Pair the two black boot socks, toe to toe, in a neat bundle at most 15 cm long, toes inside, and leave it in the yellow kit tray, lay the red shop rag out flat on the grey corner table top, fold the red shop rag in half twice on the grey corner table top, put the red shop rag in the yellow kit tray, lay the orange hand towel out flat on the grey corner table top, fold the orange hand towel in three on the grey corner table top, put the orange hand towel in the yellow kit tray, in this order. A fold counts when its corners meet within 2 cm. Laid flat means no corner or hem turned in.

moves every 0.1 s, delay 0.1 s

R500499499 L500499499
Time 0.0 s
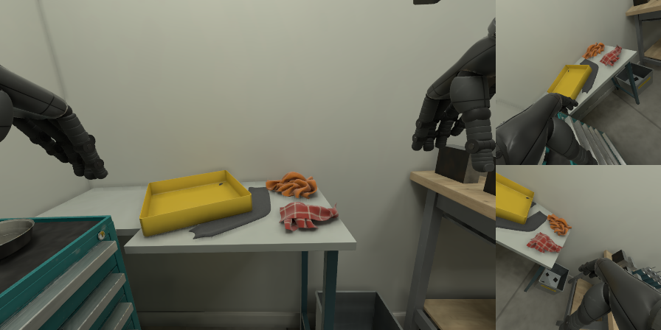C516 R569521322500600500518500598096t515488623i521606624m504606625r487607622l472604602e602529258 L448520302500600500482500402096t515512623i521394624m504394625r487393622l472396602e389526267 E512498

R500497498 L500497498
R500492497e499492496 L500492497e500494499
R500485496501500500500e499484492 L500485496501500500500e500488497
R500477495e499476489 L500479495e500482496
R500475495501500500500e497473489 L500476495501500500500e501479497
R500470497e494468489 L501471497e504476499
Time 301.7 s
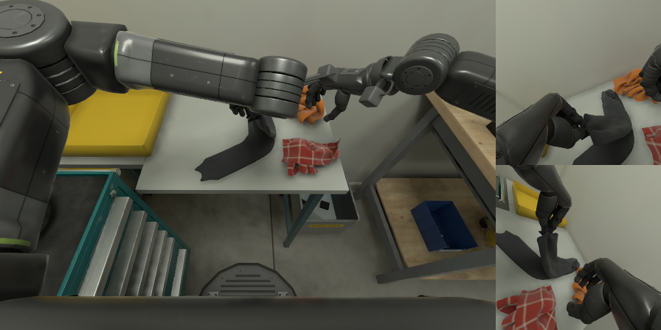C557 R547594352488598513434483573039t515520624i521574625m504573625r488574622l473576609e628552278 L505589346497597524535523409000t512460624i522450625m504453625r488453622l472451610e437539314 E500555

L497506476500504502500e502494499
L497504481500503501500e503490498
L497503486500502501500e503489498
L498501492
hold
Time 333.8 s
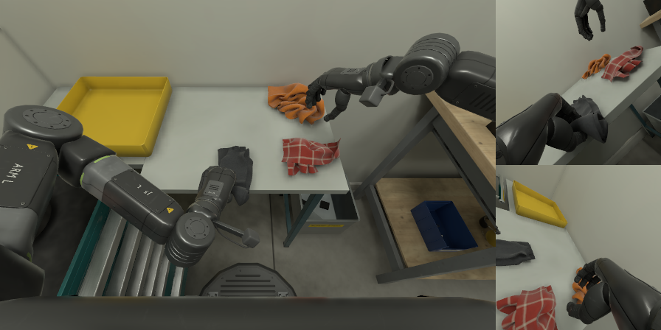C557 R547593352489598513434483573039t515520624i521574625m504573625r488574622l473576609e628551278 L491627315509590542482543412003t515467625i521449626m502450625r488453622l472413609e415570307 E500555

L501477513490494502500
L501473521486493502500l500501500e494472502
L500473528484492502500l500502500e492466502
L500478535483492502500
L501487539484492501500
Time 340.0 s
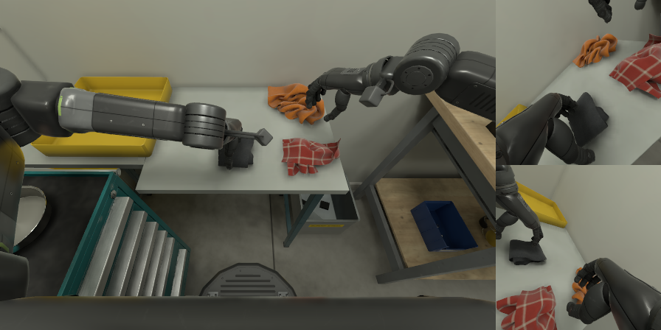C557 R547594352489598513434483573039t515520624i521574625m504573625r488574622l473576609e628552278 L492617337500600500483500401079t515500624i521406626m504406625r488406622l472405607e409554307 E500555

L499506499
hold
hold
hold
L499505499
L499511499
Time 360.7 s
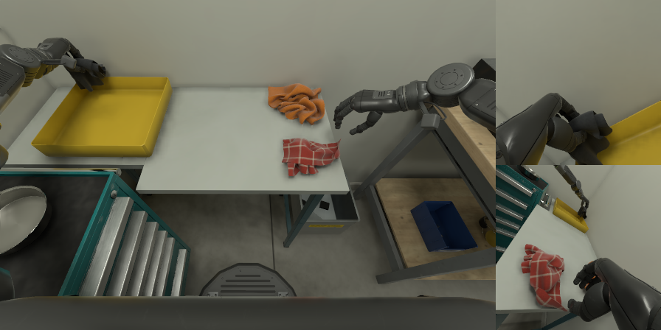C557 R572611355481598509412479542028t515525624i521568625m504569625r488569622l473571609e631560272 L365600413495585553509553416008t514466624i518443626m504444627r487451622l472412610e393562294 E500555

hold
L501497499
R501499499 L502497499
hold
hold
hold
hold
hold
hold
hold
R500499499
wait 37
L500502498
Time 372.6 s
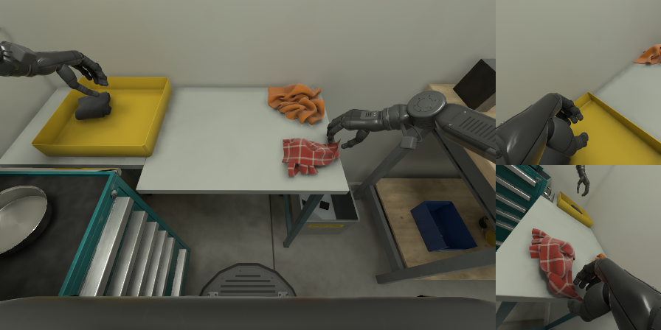C557 R572629355481598509412479542028t515525624i521568625m504569625r488569622l473571609e629567274 L401593373528595511472519406023t515471623i521434625m504432625r488430622l472428609e373546268 E500555

L536495493493510491500
L526496495495507494500
L513498496497504496500
hold
hold
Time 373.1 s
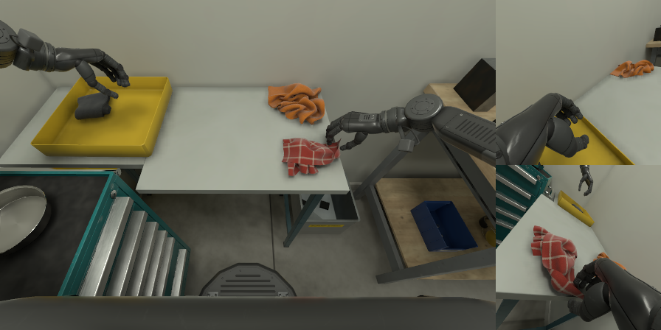C557 R572630355481598509411479542028t515525624i521568625m504569625r488569622l473571609e629568274 L415591370539592498462514408030t515476624i521430625m504431626r488430622l472428609e375546273 E500555

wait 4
L500499499
hold
hold
R502499499t500505500i500496500m500495500r500495500l500495500
R503499499
Rt500505500i500496500m500495500r500495500l500495500
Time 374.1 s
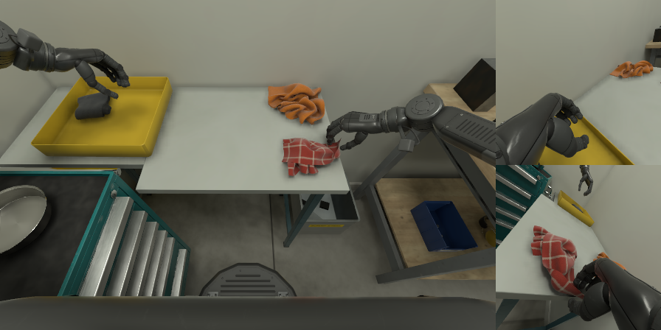C557 R572630355481598509411479542024t515527624i521566625m504566626r488566622l473568609e629568274 L415591370540592497463514408030t515476624i521430625m504431626r488430622l472428609e375546273 E500555

Rt500504500i500495500m500494500r500495500l500495500
Rt500504500m500495500r500495500l500495500
Rt500504500i500495500m500494500r500495500l500495500
Rt500505500i500495500m500494500r500495500l500495500
Rt500505500i500495500m500494500r500495500l500495500
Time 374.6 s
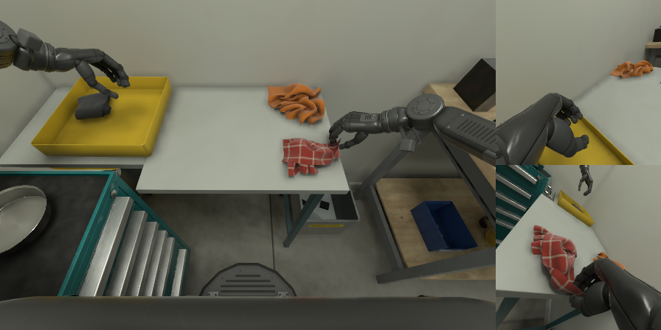C557 R573630355481598509412479542010t515534624i521560625m504558626r488559622l472561609e629568273 L415591370540592497463514408030t515476624i521430625m504431626r488430622l472428609e375546273 E500555

Rt500505500i500495500m500494500r500495500l500495500
Rt499505500i500495500m500494500r500495500l500495500
Rt499505500i500495500m500494500r500495500l500495500
Rt500506500i500494499m500495499r500495500l500495500
Rt500508499i500493498r500495500l500495500 L500499499
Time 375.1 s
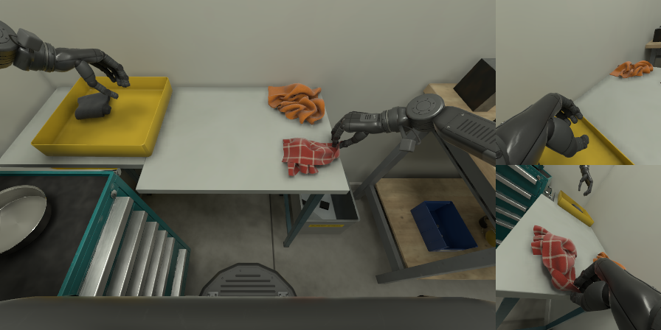C557 R573630355481598509412479542000t515538625i521554626m504551627r487551622l472553609e629568274 L415591370540592497463514408030t515476624i521430625m504431626r488430622l472428609e375546274 E500555

Rt500506498i499496499
R501500499t501513496i499494498m501494497
Rt501518493i498491496m501492496
Rt501519493i499490496
hold
hold
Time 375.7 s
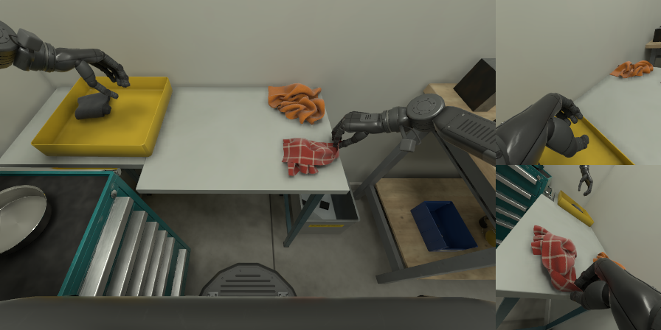C557 R573630355481598509411479542000t516540625i521552626m504550626r487547622l472549609e629568273 L415591370540592497463514408030t515476624i521430625m504431626r488430622l472428609e375546274 E500555

R500494499 L504499498
R499487499 L509499497499500499500
R497476499 L516500496497501497500
R494467499e503485500 L522501495496502496500
R487459500498501501500e502481502 L527502494495502495500e503498507
R480455501496503502500 L530502493495502495500e504498507
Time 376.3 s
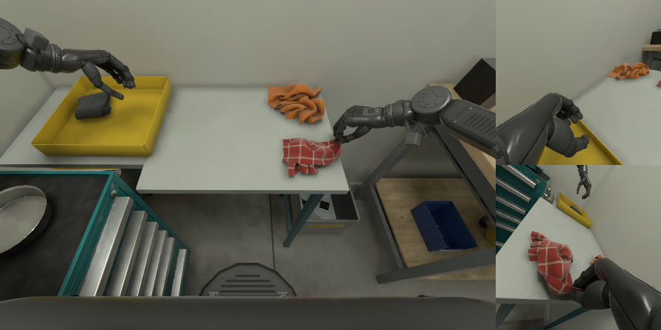C557 R572623355481598509411479541000t516540625i521552626m504549626r487547622l472549609e630565273 L420592369542590494462512408030t515476624i521430625m504431626r488430622l472428609e376546275 E500555

R472452501493504503500 L530502493495502495500e504499508
R466452501492505504500e496489509 L529503493495502495500e505501508
R463451501492505504500e492486516 L529503494495502494500e506501509
R462451501492505504500 L529502494495502494500
R463449502492506504500 L530501494495503495500
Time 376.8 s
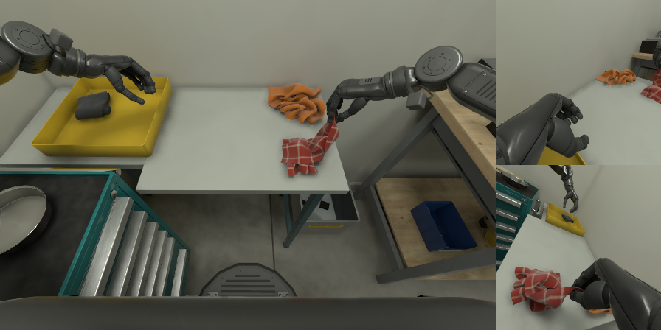C557 R558601355477597500415480549000t516540625i521552626m504549626r487547622l472549609e628557278 L434593366549586485460507409030t515476624i521430625m504431626r488430622l472428609e378546278 E500555

R462450501491506505500 L530502493495503495500
R462451502492506505500 L529503493495502495500
R462451502492505504500e481477523 L529503493495502494500
R461452503493505504500e480475522 L530502494495502494500
R460453503493505503500 L530502494495502495500
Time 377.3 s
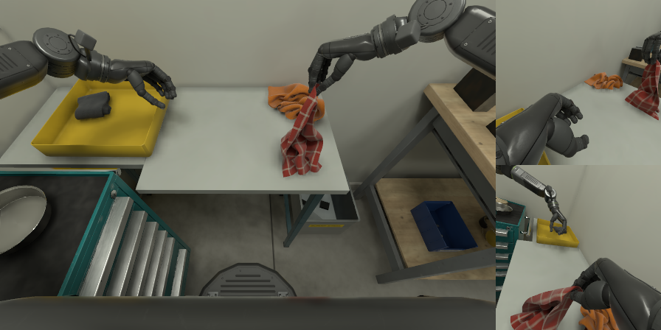C557 R540578356470595489422481559000t516540625i521552626m504549626r487547622l472549609e621548287 L449595363556579476456504410030t515476624i521430625m504431626r488430622l472428609e381547282 E500555

R459453503494505503500 L530503494495502495500
R459454503495504503500 L528503494496502495500
R460454503495504503500 L523502494496502496500
R462458503495504503500e470476518 L517501495497501497500
R468469502496503503500e475479513 L510499497
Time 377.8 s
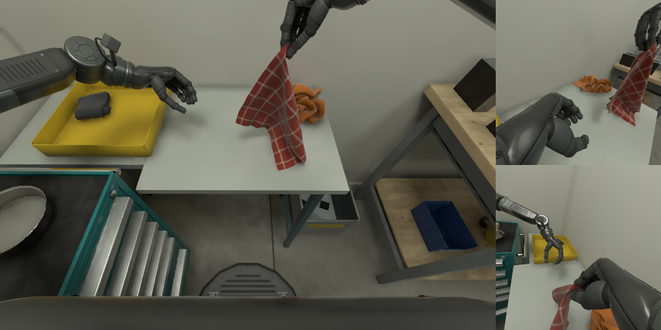C557 R521557358464592482427485567000t516540625i521552626m504549626r487547622l472549609e609537297 L462596361561572468454500411030t515476624i521430625m504431626r488430622l472428609e385550287 E500555

R476483501497502502500e482488509 L505499498
R487500500e491497505
R495511500e498506503
R500515499
R502511499
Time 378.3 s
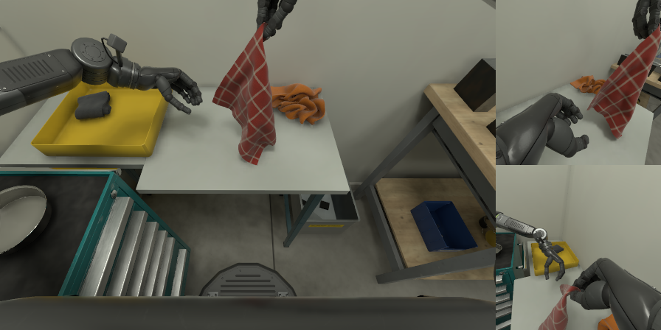C557 R510550359462590479430486570000t516540625i521552626m504549626r487547622l472549609e602532301 L465596360562571467453500412030t515476624i521430625m504431626r488430622l472428609e386550288 E500555

R501505499
hold
hold
hold
R501499498
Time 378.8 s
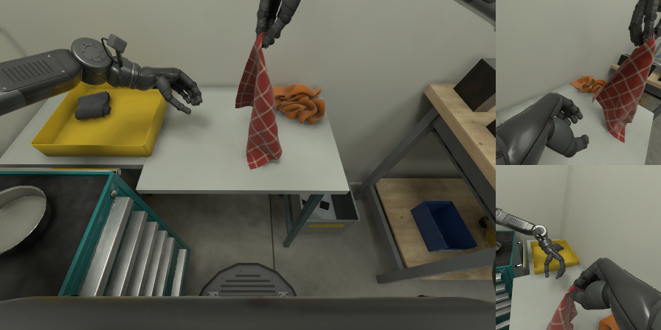C557 R510554359461590479430486570000t516540625i521552626m504549626r487547622l472549609e602534302 L465596360562571467453500412030t515476624i521430625m504431626r488430622l472428609e386550288 E500555

hold
hold
hold
hold
hold
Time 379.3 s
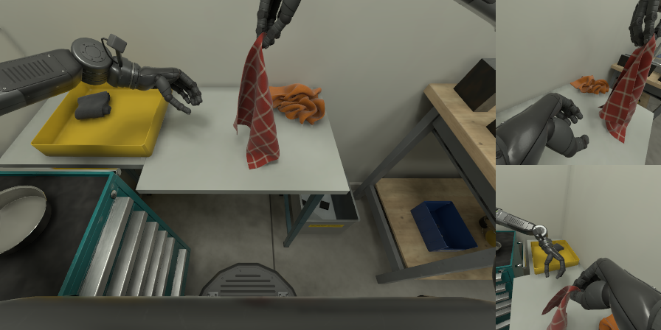C557 R510554359461590479430486570000t516540625i521552626m504549626r487547622l472549609e602534301 L465596360562571467453500412030t515476624i521430625m504431626r488430622l472428609e386550288 E500555

hold
hold
hold
hold
hold
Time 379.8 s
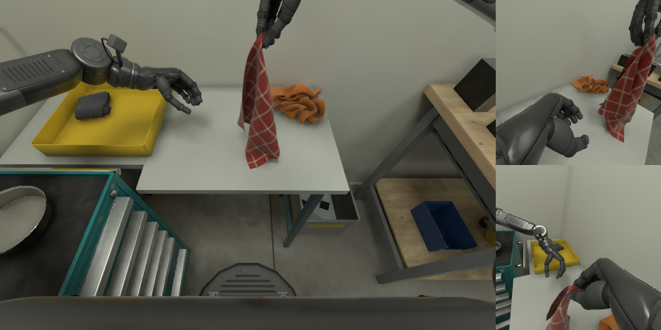C557 R510554359461590479430486570000t516540625i521552626m504549626r487547622l472549609e602534301 L465596360562571467453500412030t515476624i521430625m504431626r488430622l472428609e386550288 E500555

hold
hold
hold
hold
hold
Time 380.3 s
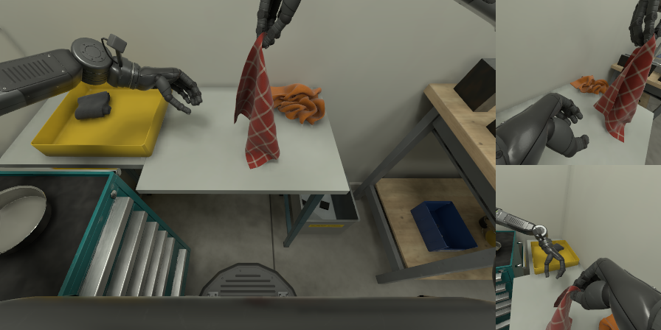C557 R510554359461590479430486570000t516540625i521552626m504549626r487547622l472549609e602534301 L465596360562571467453500412030t515476624i521430625m504431626r488430622l472428609e386550288 E500555

hold
hold
hold
hold
hold
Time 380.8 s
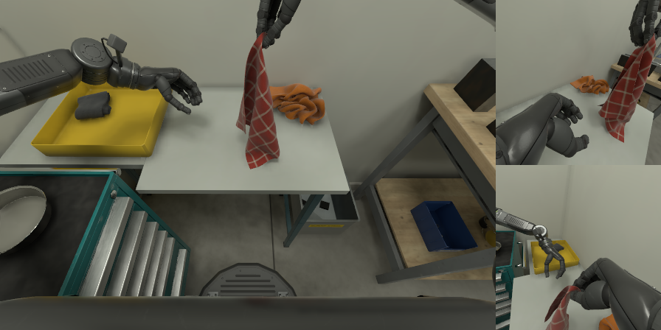C557 R510554359461590479430486570000t516540625i521552626m504549626r487547622l472549609e602534301 L465596360562571467453500412030t515476624i521430625m504431626r488430622l472428609e386550288 E500555

hold
hold
hold
hold
hold
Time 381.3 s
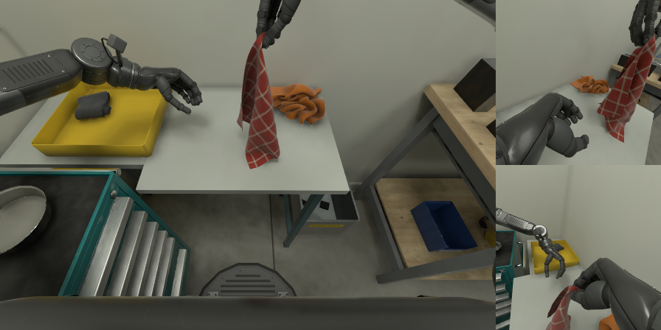C557 R510554359461590479430486570000t516540625i521552626m504549626r487547622l472549609e602534301 L465596360562571467453500412030t515476624i521430625m504431626r488430622l472428609e386550288 E500555

hold
hold
hold
hold
hold
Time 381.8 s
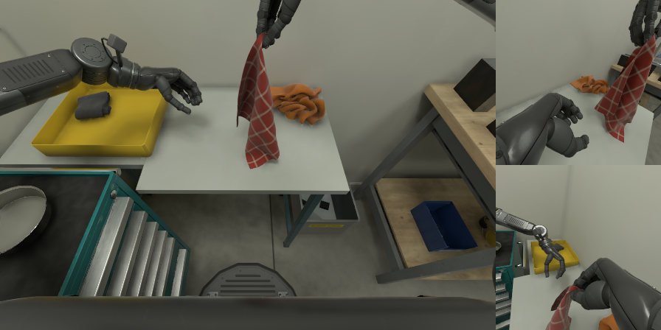C557 R510554359461590479430486570000t516540625i521552626m504549626r487547622l472549609e602534301 L465596360562571467453500412030t515476624i521430625m504431626r488430622l472428609e386550288 E500555

hold
hold
hold
hold
hold
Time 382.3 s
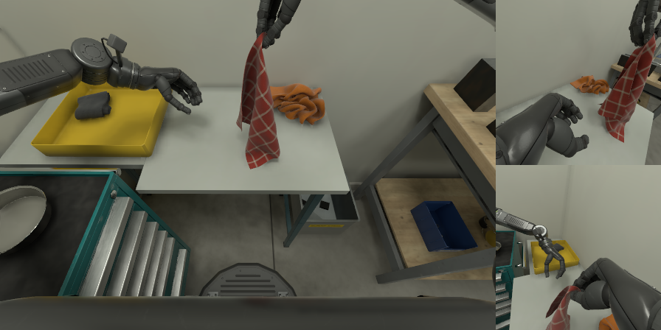C557 R510554359461590479430486570000t516540625i521552626m504549626r487547622l472549609e602534301 L465596360562571467453500412030t515476624i521430625m504431626r488430622l472428609e386550288 E500555

hold
hold
hold
hold
hold
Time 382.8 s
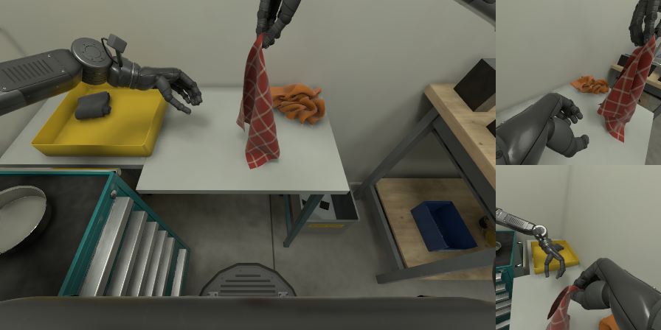C557 R510554359461590479430486570000t516540625i521552626m504549626r487547622l472549609e602534301 L465596360562571467453500412030t515476624i521430625m504431626r488430622l472428609e386550288 E500555

hold
hold
hold
hold
hold
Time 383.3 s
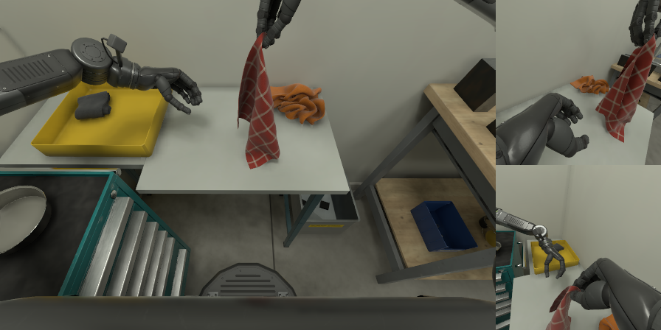C557 R510554359461590479430486570000t516540625i521552626m504549626r487547622l472549609e602534301 L465596360562571467453500412030t515476624i521430625m504431626r488430622l472428609e386550288 E500555

hold
hold
hold
hold
hold
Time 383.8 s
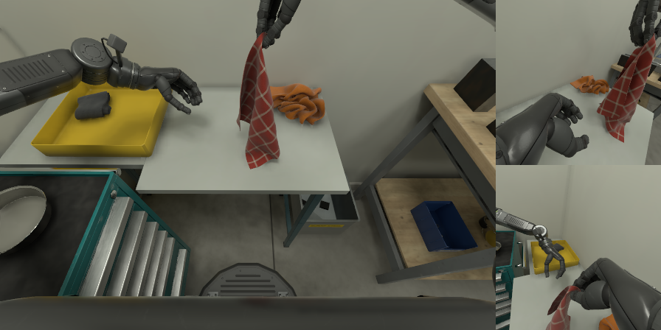C557 R510554359461590479430486570000t516540625i521552626m504549626r487547622l472549609e602534301 L465596360562571467453500412030t515476624i521430625m504431626r488430622l472428609e386550288 E500555

hold
hold
hold
hold
hold
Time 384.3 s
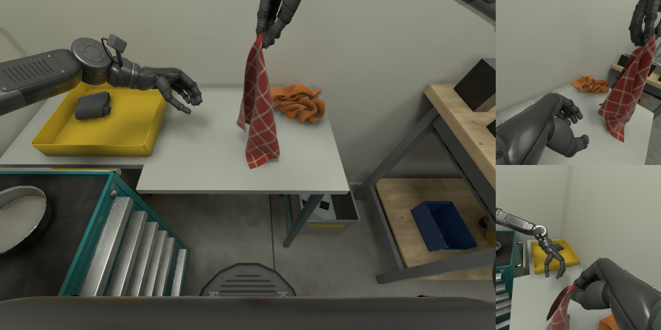C557 R510554359461590479430486570000t516540625i521552626m504549626r487547622l472549609e602534301 L465596360562571467453500412030t515476624i521430625m504431626r488430622l472428609e386550288 E500555

hold
hold
hold
hold
hold
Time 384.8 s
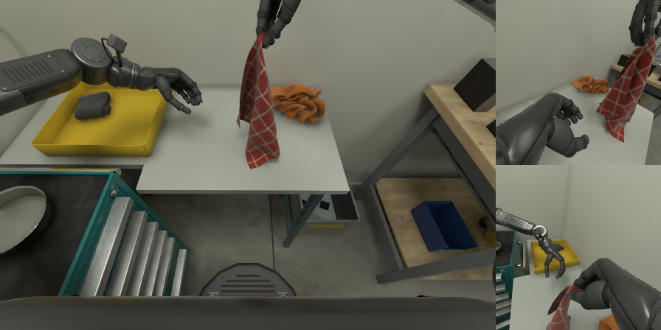C557 R510554359461590479430486570000t516540625i521552626m504549626r487547622l472549609e602534301 L465596360562571467453500412030t515476624i521430625m504431626r488430622l472428609e386550288 E500555

hold
hold
hold
hold
hold
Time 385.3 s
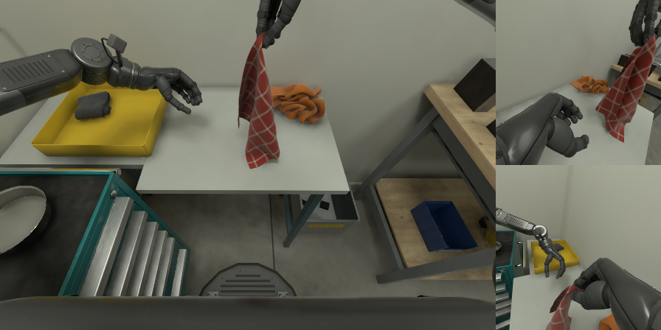C557 R510554359461590479430486570000t516540625i521552626m504549626r487547622l472549609e602534301 L465596360562571467453500412030t515476624i521430625m504431626r488430622l472428609e386550288 E500555

hold
hold
hold
hold
hold
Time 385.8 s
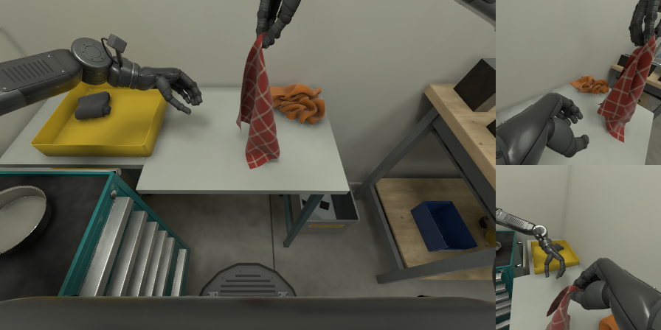C557 R510554359461590479430486570000t516540625i521552626m504549626r487547622l472549609e602534301 L465596360562571467453500412030t515476624i521430625m504431626r488430622l472428609e386550288 E500555

hold
hold
hold
hold
hold
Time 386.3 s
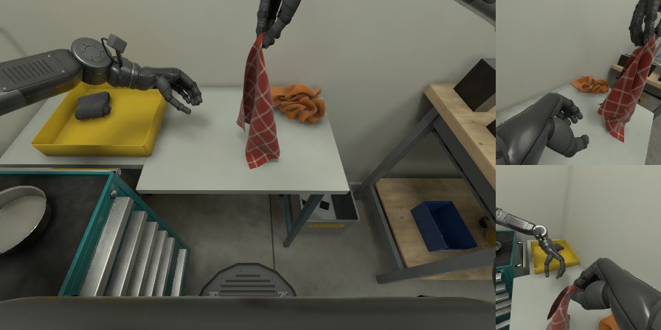C557 R510554359461590479430486570000t516540625i521552626m504549626r487547622l472549609e602534301 L465596360562571467453500412030t515476624i521430625m504431626r488430622l472428609e386550288 E500555

hold
hold
hold
hold
hold
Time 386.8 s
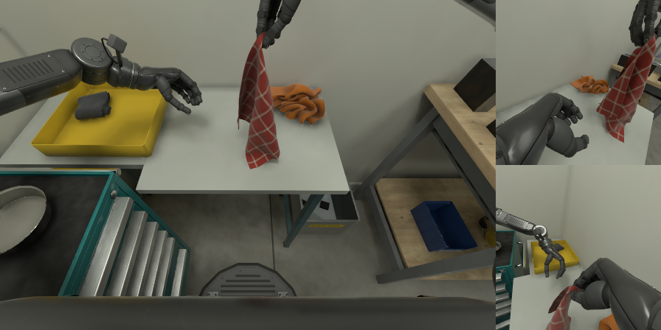C557 R510554359461590479430486570000t516540625i521552626m504549626r487547622l472549609e602534301 L465596360562571467453500412030t515476624i521430625m504431626r488430622l472428609e386550288 E500555

hold
hold
hold
hold
hold
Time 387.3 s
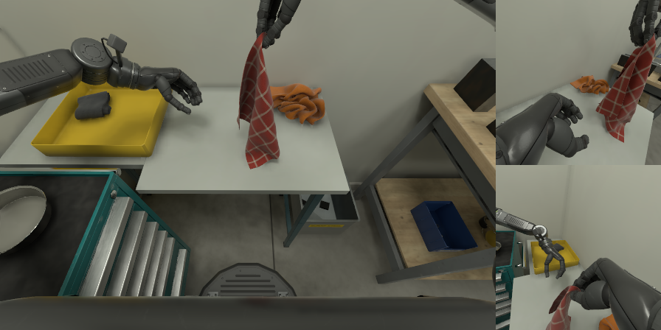C557 R510554359461590479430486570000t516540625i521552626m504549626r487547622l472549609e602534301 L465596360562571467453500412030t515476624i521430625m504431626r488430622l472428609e386550288 E500555

hold
hold
hold
hold
hold
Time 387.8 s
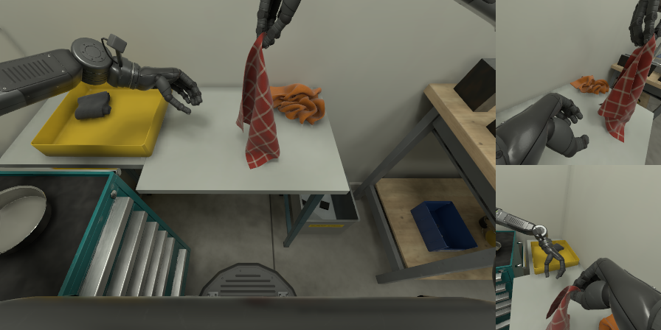C557 R510554359461590479430486570000t516540625i521552626m504549626r487547622l472549609e602534301 L465596360562571467453500412030t515476624i521430625m504431626r488430622l472428609e386550288 E500555

hold
hold
hold
hold
hold
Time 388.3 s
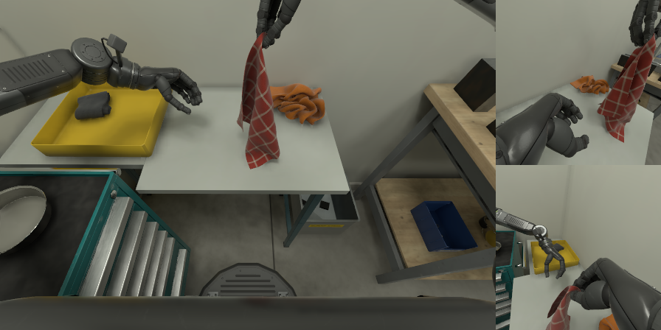C557 R510554359461590479430486570000t516540625i521552626m504549626r487547622l472549609e602534301 L465596360562571467453500412030t515476624i521430625m504431626r488430622l472428609e386550288 E500555

hold
hold
hold
hold
hold
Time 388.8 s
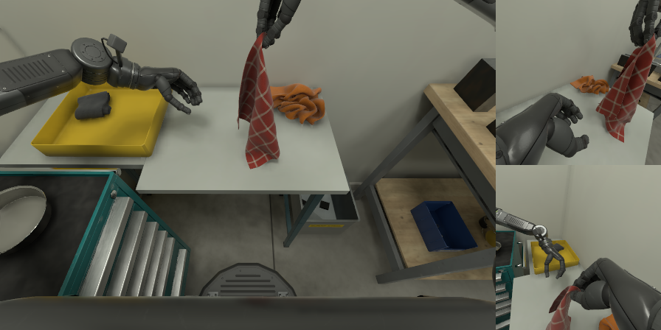C557 R510554359461590479430486570000t516540625i521552626m504549626r487547622l472549609e602534301 L465596360562571467453500412030t515476624i521430625m504431626r488430622l472428609e386550288 E500555

hold
R501497501500503501500 L499499499501499501500
R501495503500507501500 L498498499503496503500
R500493507500512501500 L496498499506492507500
R500491509500516502500 L494497499509489510500
R500489511501519502500 L493497499510488511500
R501488512501521502500e500478492 L492497500511487512500
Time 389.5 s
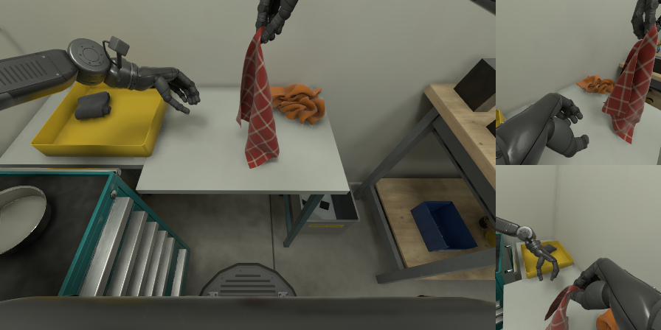C557 R510552361457589484440485578000t516540625i521552626m504549626r487547622l472549609e603531300 L463597361559577477461502408030t515476624i521430625m504431626r488430622l472428609e383546285 E500555

R500488512501521502500 L493498500510486512500e499469491
R500489512500521502500 L493498499510486512500e503469494
R500490511500519502500 L495499499509487510500
R499492510501518502500 L498499499507488507500
R499493509501518502500 L500500499505487505500
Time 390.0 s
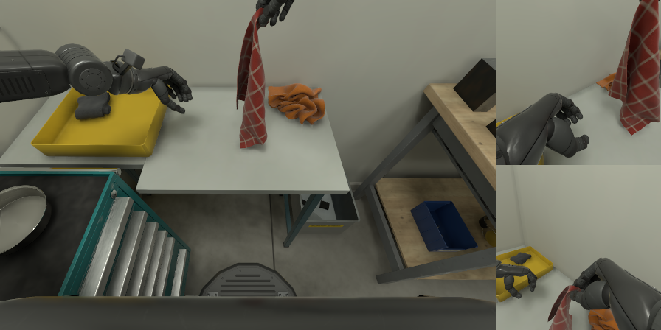C557 R509547368452588500469483594000t516541625i521552626m504549626r487547622l472549609e602521297 L459597362545589502481512403030t515476624i521430625m504431626r488430622l472428609e383532281 E500555

R499495508501519502500 L501502500503484502500
R499497508500521501500 L503502501503481498500
R498499508500522501500 L505503501502479496500
R498500508500522501500 L506502501501480495500
R499501507500522502500 L506502501501483495500
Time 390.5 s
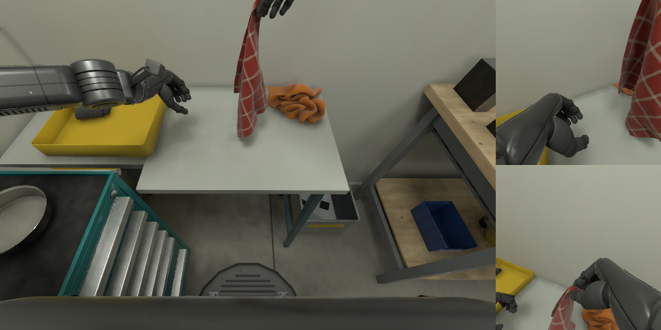C557 R509545374452587516501482598000t516541625i521552626m504549626r487547622l472549609e597513296 L459598363541589518507517402030t515476624i521430625m504431626r488430622l472428609e382537282 E500555

R499502507500521502500e479487503 L506501500501488496500
R499503506501519501500e479488503 L504501499500493498500
R499507505501515501500e481492504
R500513502500510501500
R500516501500506500500
